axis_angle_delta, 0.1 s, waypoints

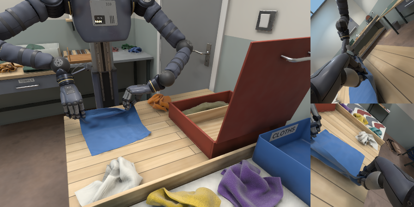R 405 -193 884, -2 9 -100, 100 9 -1, 0, tips 15 42 124, 23 51 126, 2 47 125, -12 47 122, -28 49 109. L 404 12 883, 1 -47 -88, 32 83 -45, 0, tips 13 -43 123, 22 -48 125, 5 -51 127, -12 -47 122, -28 -49 109. Base. Camera 1165 -195 1304, -81 37 -46, 41 91 1

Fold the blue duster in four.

right position: 0.2 0.0 0.0; rotation: -0.92 0.32 0.21 0.1; gripper: 0.1; thumb: 0.5 3.6 -2.0; index: -0.5 -2.4 -1.1; middle: 0.3 -0.9 -0.5; ring: 0.0 0.0 0.0
left position: 0.0 0.1 0.1; rotation: 0.92 0.37 0.12 0.1; thumb: 0.7 -3.3 -1.8; index: -0.4 1.9 -0.9; middle: 0.0 1.4 -0.8; ring: 0.0 0.0 0.0; little: 0.0 -0.1 0.0
base: 0.0 0.0 0.0
